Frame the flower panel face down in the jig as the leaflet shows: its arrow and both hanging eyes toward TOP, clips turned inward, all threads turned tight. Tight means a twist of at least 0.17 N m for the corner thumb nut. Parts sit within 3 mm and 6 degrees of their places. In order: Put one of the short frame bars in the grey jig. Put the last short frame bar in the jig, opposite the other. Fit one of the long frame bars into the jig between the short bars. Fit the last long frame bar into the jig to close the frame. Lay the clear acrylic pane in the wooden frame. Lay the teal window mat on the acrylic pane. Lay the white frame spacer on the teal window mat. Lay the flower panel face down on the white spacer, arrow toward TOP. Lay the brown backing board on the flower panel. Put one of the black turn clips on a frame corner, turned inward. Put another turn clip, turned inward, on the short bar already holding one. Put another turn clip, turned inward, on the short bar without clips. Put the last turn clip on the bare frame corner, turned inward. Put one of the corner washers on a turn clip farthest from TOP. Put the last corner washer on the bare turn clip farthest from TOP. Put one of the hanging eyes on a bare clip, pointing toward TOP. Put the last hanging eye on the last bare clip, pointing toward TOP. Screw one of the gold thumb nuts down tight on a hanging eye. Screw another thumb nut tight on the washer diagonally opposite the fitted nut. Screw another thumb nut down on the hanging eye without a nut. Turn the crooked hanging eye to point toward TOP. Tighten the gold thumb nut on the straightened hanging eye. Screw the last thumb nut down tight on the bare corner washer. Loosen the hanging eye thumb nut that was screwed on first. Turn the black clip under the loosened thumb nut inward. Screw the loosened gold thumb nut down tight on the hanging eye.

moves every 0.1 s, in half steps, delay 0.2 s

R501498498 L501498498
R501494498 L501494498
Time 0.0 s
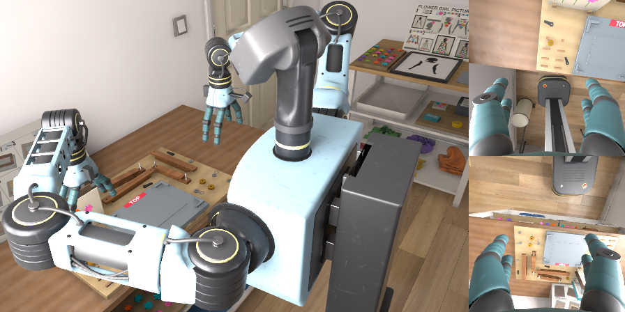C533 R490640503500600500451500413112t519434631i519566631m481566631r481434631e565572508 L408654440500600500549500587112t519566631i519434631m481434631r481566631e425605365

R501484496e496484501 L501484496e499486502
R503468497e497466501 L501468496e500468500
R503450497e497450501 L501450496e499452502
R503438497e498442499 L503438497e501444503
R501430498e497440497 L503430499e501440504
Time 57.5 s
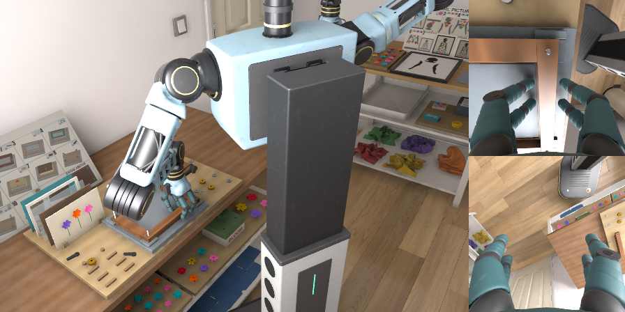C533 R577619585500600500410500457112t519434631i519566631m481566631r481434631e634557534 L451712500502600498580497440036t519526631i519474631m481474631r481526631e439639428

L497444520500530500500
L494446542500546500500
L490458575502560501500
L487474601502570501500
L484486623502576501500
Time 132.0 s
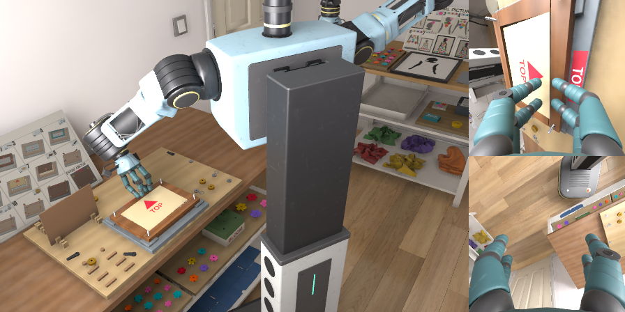C533 R577619585500600500410500457112t519434631i519566631m481566631r481434631e634557534 L418706519546582465434557549014t519515631i519485631m481485631r481515631e417628473

Lr500502500
Lt499502500
Lt499503500
L503502497r500503501
L504502493
L507502492t500503501
L509504491r500504501
L509504491t500503502r500504502
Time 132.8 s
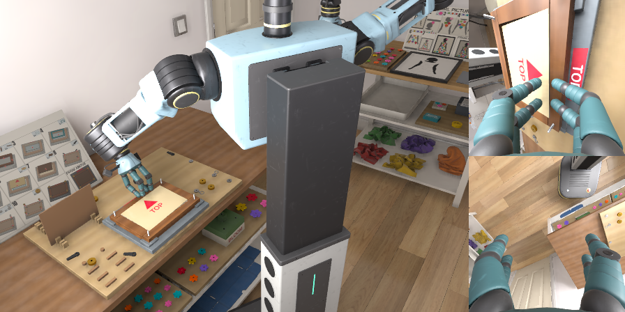C533 R577619585500600500410500457112t519434631i519566631m481566631r481434631e634557534 L419707519545582466434557549014t518515630i519485631m481485631r481514630e417628473

L509504491
L498500499
L496502501500500500500t500504501
Lr500504501
hold
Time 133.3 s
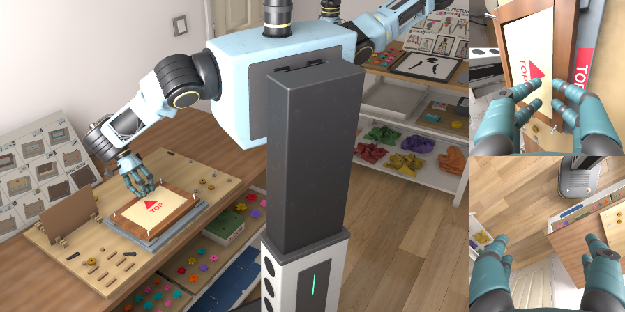C533 R577619585500600500410500457112t519434631i519566631m481566631r481434631e634557534 L420706519545582466434557550014t518515631i519485631m481485631r481515631e417628472

Lt501504501r500505501
hold
L499504496
L501502496t500504502r500505502
L502500494t500505502
L504500493r500506502
L505500491
L508502490
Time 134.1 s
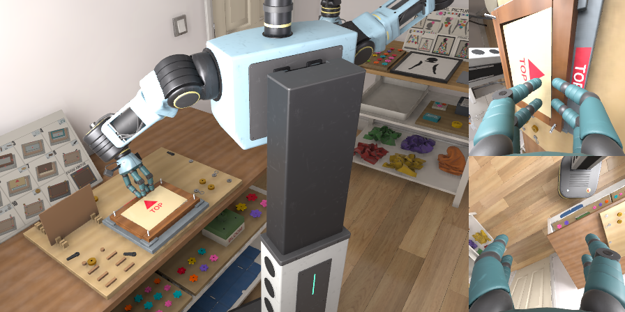C533 R577619585500600500410500457112t519434631i519566631m481566631r481434631e634557534 L420706519545583466434556550015t519516631i519485631m481485631r481516631e417628472

L508504490
L509504491t500502500r500503500
L509504491r500502500
L509504491t500501500
L507504492
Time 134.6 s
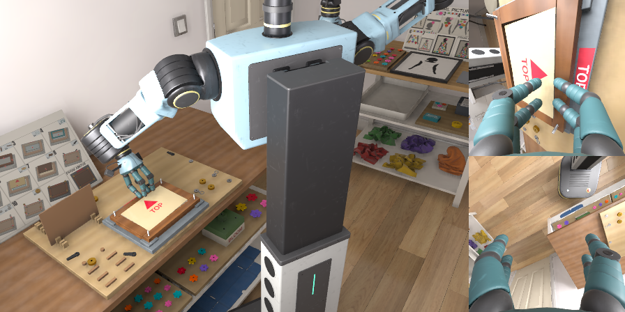C533 R577619585500600500410500457112t519434631i519566631m481566631r481434631e634557534 L421706518545583466434556550017t519517632i519485631m481485631r481517632e416628470

L504502493r500501501
Lt500501501
Lt500500501
hold
hold
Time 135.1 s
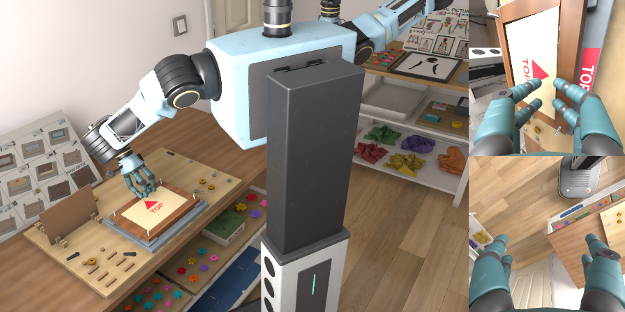C533 R577619585500600500410500457112t519434631i519566631m481566631r481434631e634557534 L422706517545583466434556550016t519517631i519485631m481485631r481517631e416628469

L502502494t500501500r500501500
L504502495500502500500
L506502496500504500500
L506500496500506500500
L506500496501506498500t499501500
Lr500501501
L503500497500502500500r500499500
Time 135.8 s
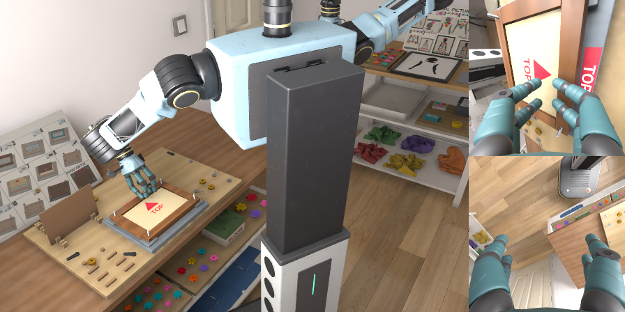C533 R577619585500600500410500457112t519434631i519566631m481566631r481434631e634557534 L422706517544583465435556551015t519516631i519485631m481485631r481516631e416628469

hold
hold
Lt501500500
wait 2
L499500497
hold
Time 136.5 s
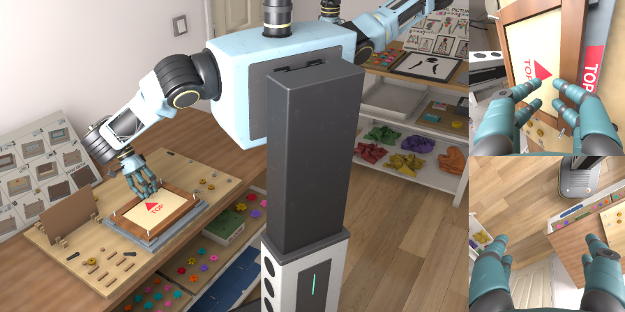C533 R577619585500600500410500457112t519434631i519566631m481566631r481434631e634557534 L423706517544583464436556552015t519516631i519485631m481485631r481516631e417628469

L499500497
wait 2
L501492498503500503500
L499482497506500506500
L495464496512500515500
L486448497518498521500m500499500r500501500
L465434499523498527500
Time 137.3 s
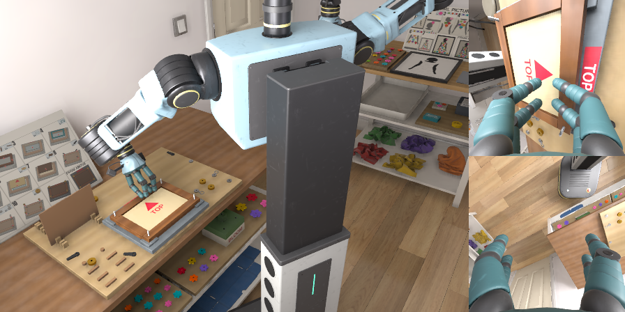C533 R577619586500600500410500457112t519434631i519566631m481566631r481434631e634557534 L422705517541584466435554553015t519516631i519485631m481485631r481515631e416628467

L442430498525496532500
L413430501527496534500
L392436500528496535500
L381440496527496532500
L378446487525498532500
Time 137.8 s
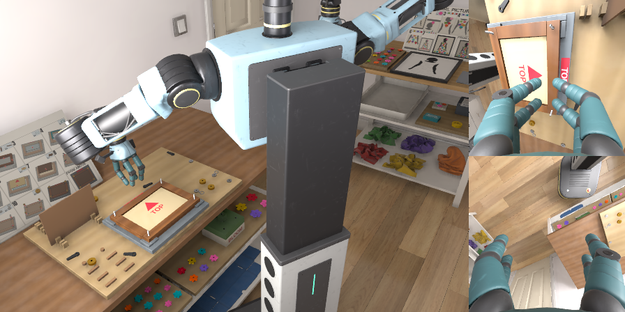C533 R577619585500600500410500457112t519434631i519566631m481566631r481434631e634557534 L410691517521596483424527559015t519516631i519484631m481484631r481516631e409618454

L384456468519498525500
L392468445515498520500
L401480418509498511500
L408490402
L418496397501500503500
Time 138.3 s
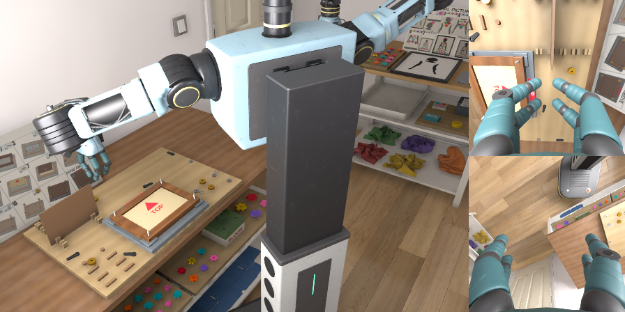C533 R577619585500600500410500457112t519434631i519566631m481566631r481434631e634557534 L385681511502600499420502560015t519516631i519484631m481484631r481516631e405604443

L430498407
L448498428
L464498450
L482498473
L494498487
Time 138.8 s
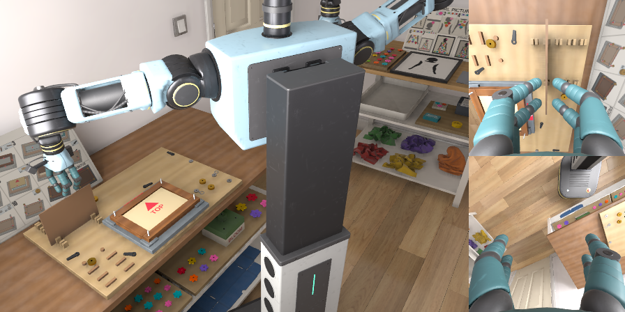C533 R577619585500600500410500457112t519434631i519566631m481566631r481434631e634557534 L369681492500600500420500560015t519516631i519484631m481484631r481516631e405589436

hold
hold
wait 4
L504498499
hold
hold
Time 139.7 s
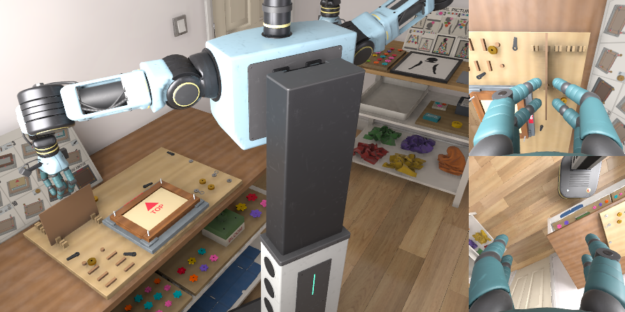C533 R577619585500600500410500457112t519434631i519566631m481566631r481434631e634557534 L367681490500600500420500560015t519516631i519484631m481484631r481516631e405588435

hold
L501504498
L501510498
L503522499
L503530499
L503534499
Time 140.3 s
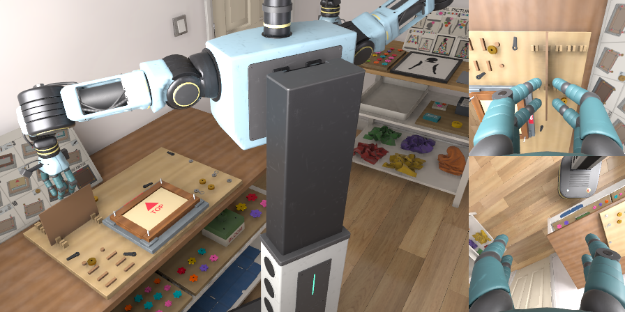C533 R577619585500600500410500457112t519434631i519566631m481566631r481434631e634557534 L367682490500600500420500560015t519516631i519484631m481484631r481516631e405589435

L503532499
L503526499
L501518498
hold
hold
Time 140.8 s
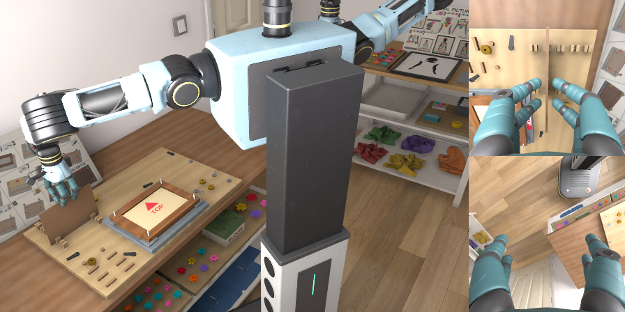C533 R577619585500600500410500457112t519434631i519566631m481566631r481434631e634557534 L367689490500600500420500560015t519516631i519484631m481484631r481516631e405593436

L503500499
Lt500495500i500505500m500505500r500495500
hold
Lt500495500i500505500m500505500r500495500
Lt500495500i500505500m500505500r500495500
L501498498t500495500i500505500m500505500r500495500
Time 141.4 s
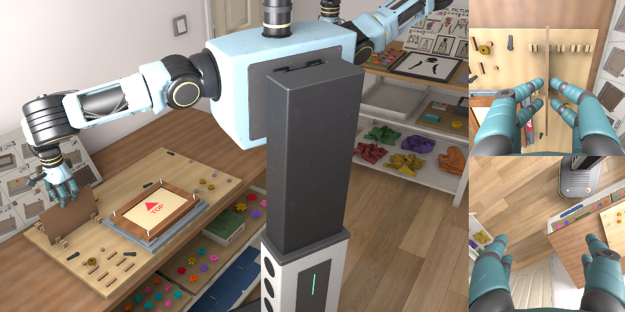C533 R577619585500600500410500457112t519434631i519566631m481566631r481434631e634557534 L367690490500600500420500560007t519512631i519488631m481488631r481513631e405594437

Lt500495500i500505500m500505500r500495500
Lt500499500i500501500m500501500r500495500
Lt500492496i500512494m500511495r500489495
Lt500484491i500523486m500523487r500478487
Lt500479487i500531479m500531479r500471480
Lm500530480
Lt500481489
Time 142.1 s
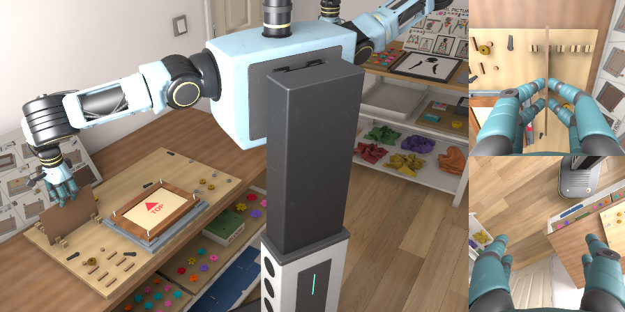C533 R577619585500600500410500457112t519434631i519566631m481566631r481434631e634557534 L367690490500600500420500560000t519506631i519492631m481492631r481506631e405594437

Li500529481m500529481
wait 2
L503490499
L503480499
L506464502
L511454510
L524448529
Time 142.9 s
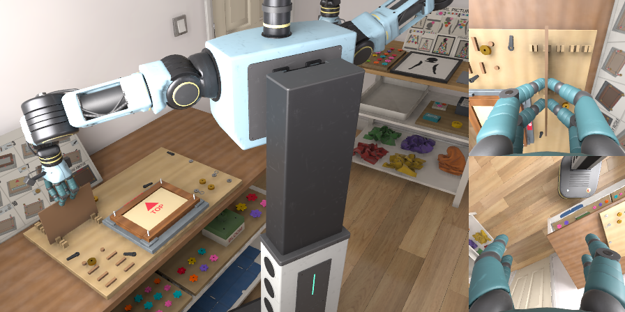C533 R577619585500600500410500457112t519434631i519566631m481566631r481434631e634557534 L367688490500600500420500560000t519506630i519493631m481493631r481506631e405593436

L540450551
L559458576
L576466595
L584474608
L587476611
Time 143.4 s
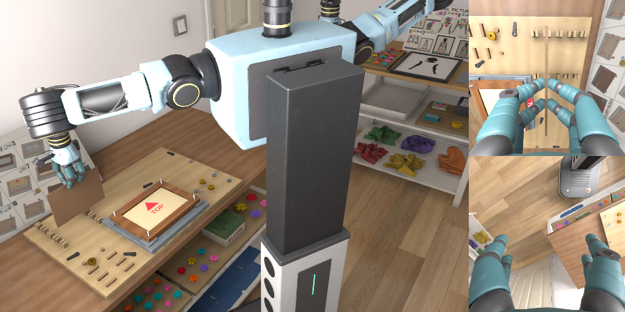C533 R577619585500600500410500457112t519434631i519566631m481566631r481434631e634557534 L375678500500600500420500560000t519506630i519493631m481493631r481506631e405590436

L588480603499500496500t500482490i500530480
L591486587497500491500e505566567
L594498552488502479500e506548559
L596512515479502468500e508540547
L600526472471502453500
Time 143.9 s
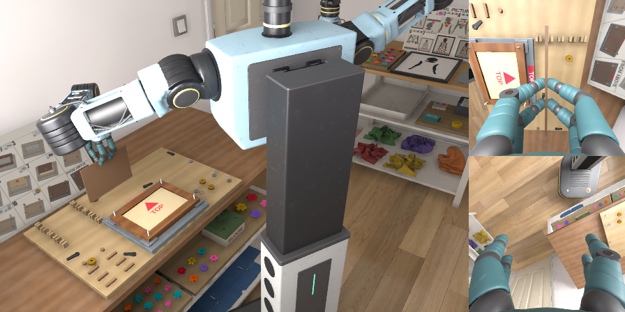C533 R577619585500600500410500457112t519434631i519566631m481566631r481434631e634557534 L394674522503600498420504560000t519506630i519493631m481493631r481506631e405606447

L601536443466502442500
L595540428465502440500
L584538431468502445500
L564530446474502458500
L545520460482502471500
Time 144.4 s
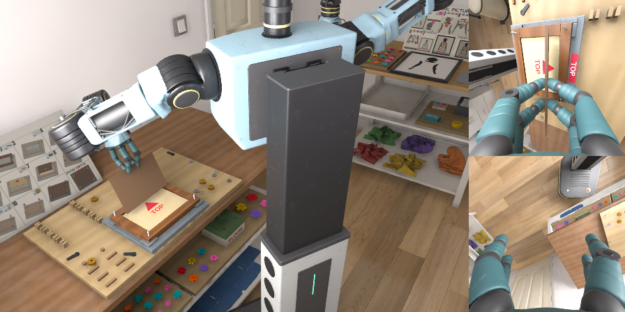C533 R577619585500600500410500457112t519434631i519566631m481566631r481434631e634558534 L416680514538590477430544556000t519506630i519493631m481493631r481506631e407614453

L527510477490502484500
L512504489496500492500
hold
hold
hold
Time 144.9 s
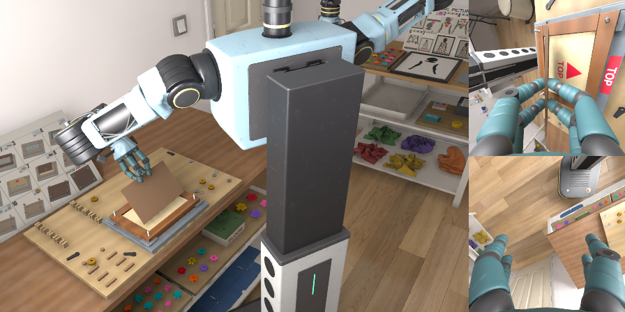C533 R577619585500600500410500457112t519434631i519566631m481566631r481434631e634558534 L424683508552579468439561551000t519506630i519493631m481493631r481506631e409618454

hold
L499504497t500484491i500528482m500527482r500475483
L499510497t500486493i500525485m500524485r500478486
L499518497t500488494i500522487m500522487r500480488
L497522497t500489495i500521489m500520489r500482490
L496520494i500520489m500519489r500483490
L492516493t500490495i500519490m500518490r500484491
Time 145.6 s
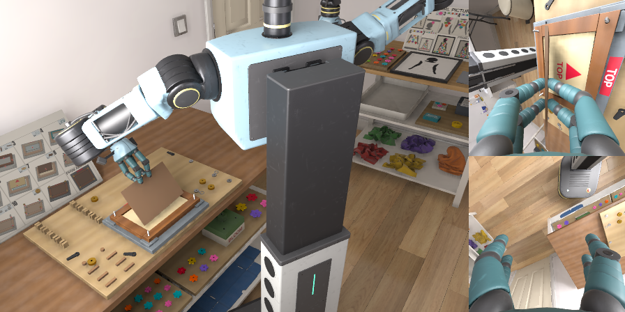C533 R577619585500600500410500457112t519434631i519566631m481566631r481434631e634558534 L424685508552579467439561551000t519506630i519493631m481493631r481506631e409619454

L492514493497500501500i500518490
L492516497t500491496m500516492
L494522504495500503500i500517491r500484492
L495530509492500504500m500515492
L494536511491500503500i500516492
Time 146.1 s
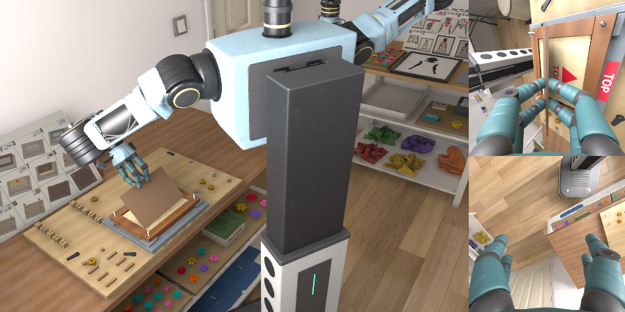C533 R577619585500600500410500457112t519434631i519566631m481566631r481434631e634558534 L422689508552578467439562550000t519507631i519493631m481493630r481508631e410620455

L494538511491500501500m500514493r500484492
L496542507494502500500
L496544507494502498500
L496546507497502497500
L496544507497500497500
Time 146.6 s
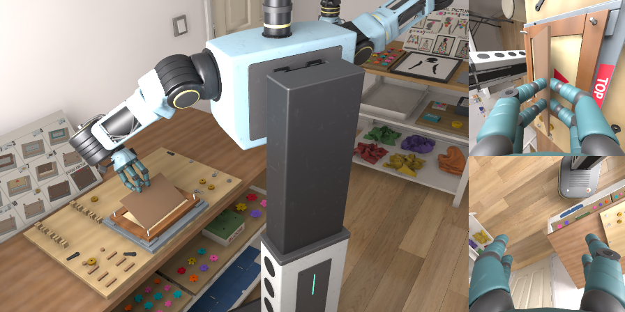C533 R577619585500600500410500457112t519434631i519566631m481566631r481434631e634558534 L421696510552576462439565546000t519508631i519493630m481494630r481508631e413625463

L496538505i500514493m500512494r500483491
L499530504501500503500
L499522502i500512495
L500514500504500506500
Lm500511496r500481490
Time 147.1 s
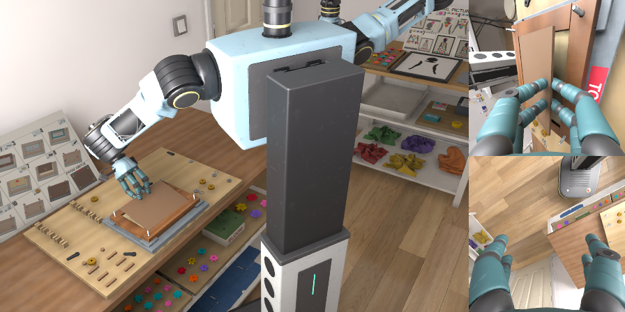C533 R577619585500600500410500457112t519434631i519566631m481566631r481434631e634558534 L420705512554574459441568544000t519510632i519494630m481494629r481510632e417629472

hold
hold
L501500498500500500500
hold
hold
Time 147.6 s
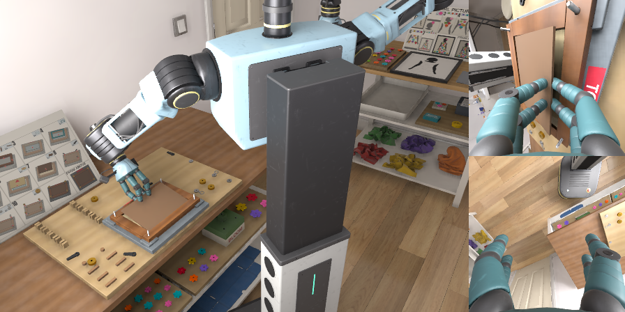C533 R577619585500600500410500457112t519434631i519566631m481566631r481434631e634558534 L419706512553575460440566545000t519510632i519494630m481494629r481510632e418629472

Lt500486493i500511495m500510496
L501500498500500500500
hold
hold
hold
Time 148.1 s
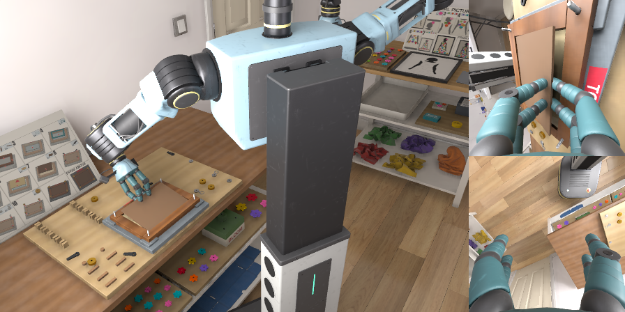C533 R577619585500600500410500457112t519434631i519566631m481566631r481434631e634558534 L420706512554573459441568544000t519510632i519494630m481494629r481510632e418629473

Lt500487494i500511496
L501500498504500506500t500494497i500505498m500505498r500490495
L500500500506500506500t500501500i500499500m500499500r500501500
L500500500508500509500t500502500i500498500m500497500r500502500
L500498500t500503499i500495500m500495500r500504499
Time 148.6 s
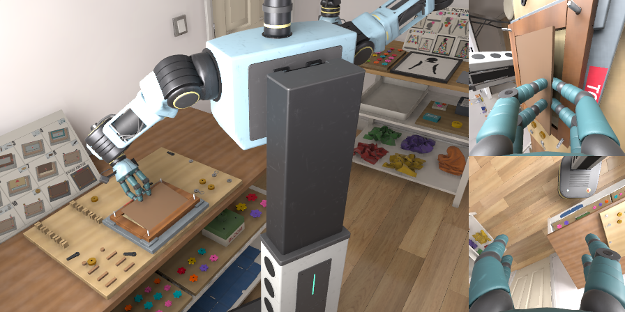C533 R577619585500600500410500457112t519434631i519566631m481566631r481434631e634558534 L420706512553575460440567545002t519511632i519493629m481494629r481511632e418629472

L499496497504500506500t500506499i500492501m500492501r500505499
L498494499504498506500i500490501m500490501
L495494503506500506500t500503499i500494501m500495501r500503499
L492494506506500506500i500498501m500498501
L490494505504500506500t500499500r500499500
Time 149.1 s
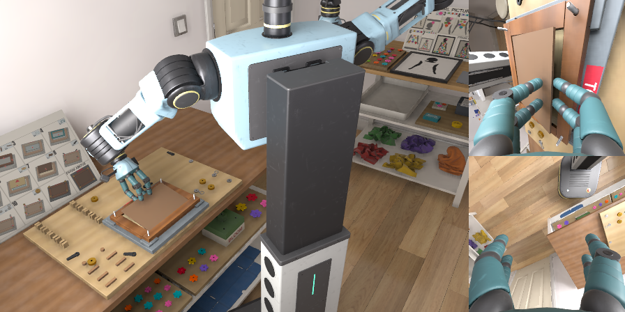C533 R577619585500600500410500457112t519434631i519566631m481566631r481434631e634558534 L419706512550578462437562547016t519517631i519485630m481485630r481517632e416629469

L492496504503500505500t500497499i500504499m500503499r500494498
L495498503t500493497i500510496m500509496r500488496
L497498501501500503500t500499500i500499500m500499500r500500501
Li500497501m500497501r500503501
L501500498
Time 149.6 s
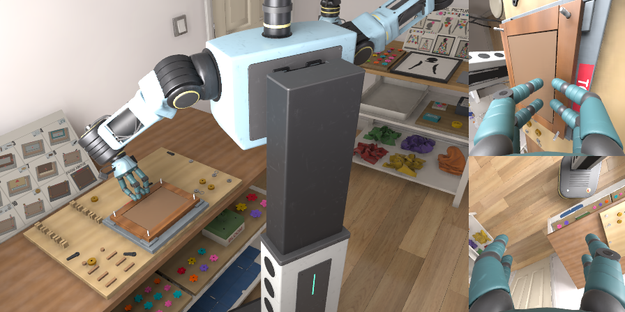C533 R577619585500600500410500457112t519434631i519566631m481566631r481434631e634558534 L417705514547581464435559549008t519513629i519489629m481488629r481511629e416628468

hold
hold
hold
L501494498506500506500
L501486496513500517500
L502472494525500533500
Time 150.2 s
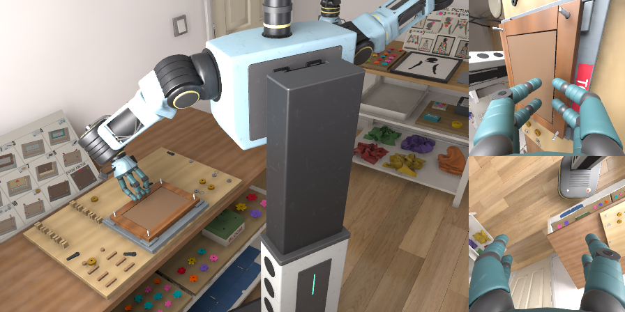C533 R577619585500600500410500457112t519434631i519566631m481566631r481434631e634558534 L417705514546581465435558549015t519515631i519485631m481484631r481515631e416628468

L504460495535500547500
L506450494543500554500
L508448494545500555500
L508454496538500544500
L509466499526500530500
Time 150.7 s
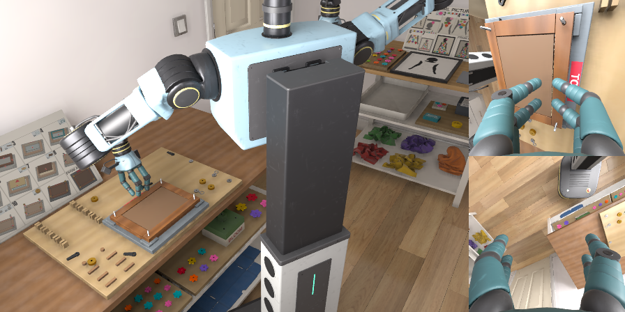C533 R577619585500600500410500457112t519434631i519566631m481566631r481434631e634558534 L417700514522596481423529557015t519516631i519484631m481484631r481516631e410620452

L504480499514500515500
hold
L501498498
hold
hold
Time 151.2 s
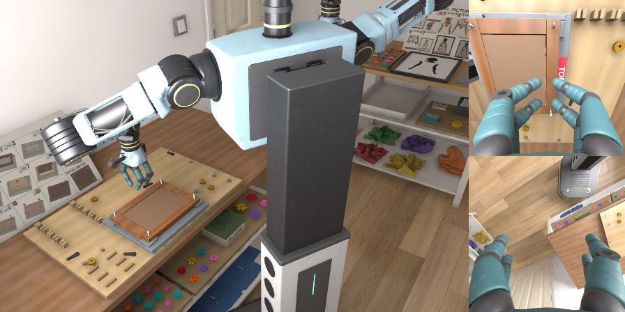C533 R577619585500600500410500457112t519434631i519566631m481566631r481434631e634558534 L418693514500600500420500560015t519516631i519484631m481484631r481516631e407611443

hold
hold
L499500497
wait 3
Lt500501500r500501500
Lt500508503i500492503m500493503r500508503
Lt500523505i500476505m500479505r500524505
Lt500536503i500465503m500461503r500535503
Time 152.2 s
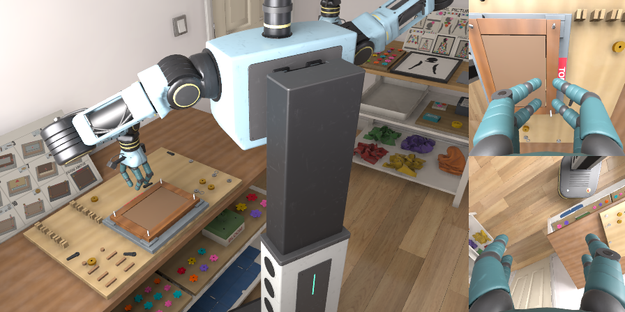C533 R577619585500600500410500457112t519434631i519566631m481566631r481434631e634558534 L417693513500600500420500560016t519516631i519484631m481484631r481516631e407610443

Lt500535499i500458498m500458498r500542498
Lt500526496
Lt500516496i500481496m500483496r500519496
hold
hold
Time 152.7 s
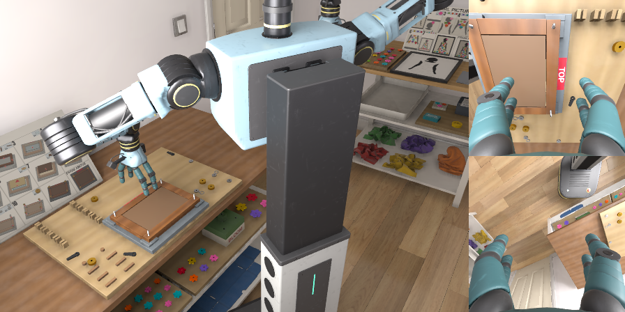C533 R577619585500600500410500457112t519434631i519566631m481566631r481434631e634558534 L417693513500600500420500560108t519562632i519437632m481437632r481563632e407610443

L497502508500490500500t500495499i500505499m500505499r500495499
L497506520500476500500t500489500i500511500m500511500r500488500
L494514542500452500500t500489500i500511500m500511500
L492520563500430500500t500489500i500511500m500511500r500489500
L488526580500408500500t500489499i500510499m500510499r500490499
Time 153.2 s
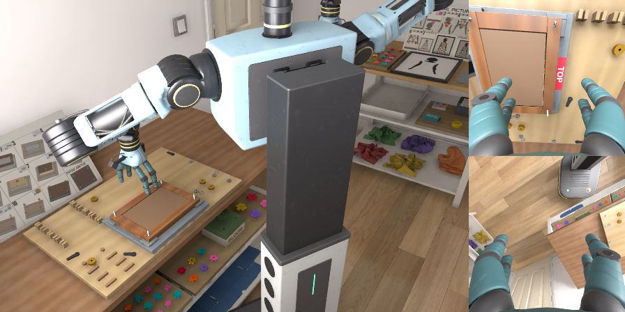C533 R577619585500600500410500457112t519434631i519566631m481566631r481434631e634558534 L417694516500600500415500553099t519557631i519442632m481442632r481558632e408612444

L488530593501394503500t500489495i500510499m500510498r500490499
L488532599501386503500t500488488i500510493m500511492r500490493
L488534599501388503500t500483482i500513486m500514485r500487486
L489540589501398503500t500486485i500516482m500516483r500484482
L492550575501414503500t500490489i500513485m500513486r500487485
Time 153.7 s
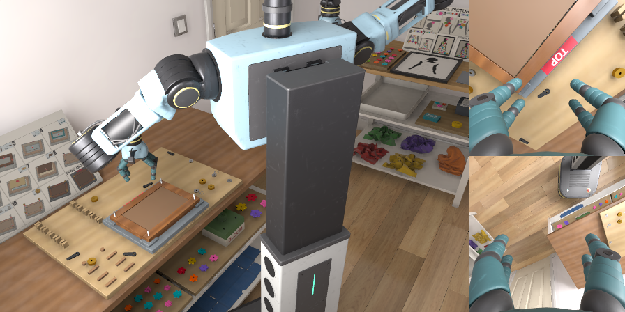C533 R577619585500600500410500457112t519434631i519566631m481566631r481434631e634558534 L414700534501600499401500483065t519539623i519457628m481458628r481543628e414626458

L493558552501438503500t500497496i500510489m500509490r500490489
L496558532501462503500t500498498i500504496m500503496r500496496
L498550512501482503500i500503498m500502498r500498498
L499536504t500498499i500502500m500502500r500498500
L499520497t500499500i500501500m500500499r500499500
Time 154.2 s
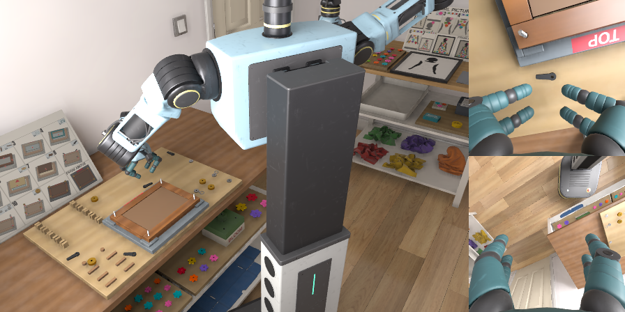C533 R577619586500600500410500457112t519434631i519566631m481566631r481434631e634557534 L412712548501600499423500436036t519526610i519474611m481474611r481526611e423634475

L499508497t500501500i500500499m500500499r500499499
L499502497502500501500t500501500r500500499
hold
hold
L501506498
L501516498
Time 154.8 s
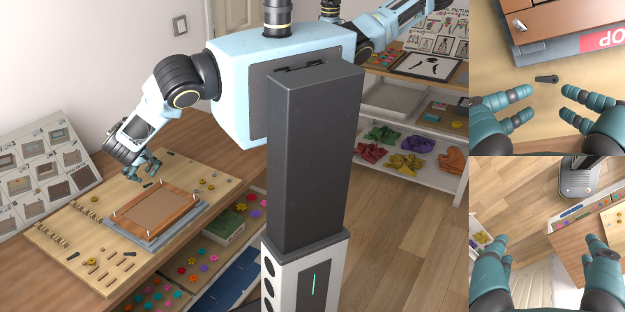C533 R577619585500600500410500457112t519434631i519566631m481566631r481434631e634558534 L412715548500600500424500435034t519525610i519475610m481475610r481525610e425636477

L501526498
L499530497
L501526498
L501516498
hold
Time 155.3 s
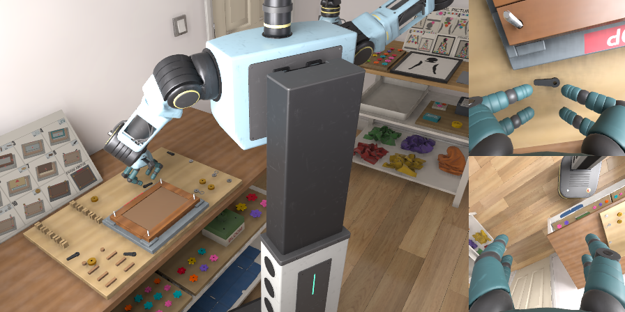C533 R577619585500600500410500457112t519434631i519566631m481566631r481434631e634558534 L412719548500600500424500435034t519525609i519475610m481475610r481525610e427636479

hold
L499500496
hold
hold
hold
L501500498
